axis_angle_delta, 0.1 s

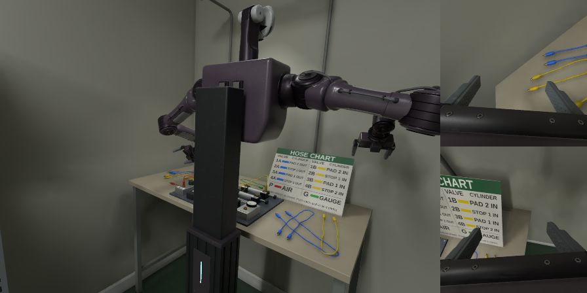R 479 -377 1170, 68 18 -71, 26 -97 0, 110. L 296 647 1016, -15 92 -36, 67 -18 -72, 110. Base. Camera -677 -467 1339, 77 62 -16, 63 -78 4

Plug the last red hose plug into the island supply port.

right position: 0.0 0.0 0.0
left position: -0.2 -0.4 0.6; rotation: -0.07 -0.68 0.73 15.4
base: 0.0 0.0 0.0
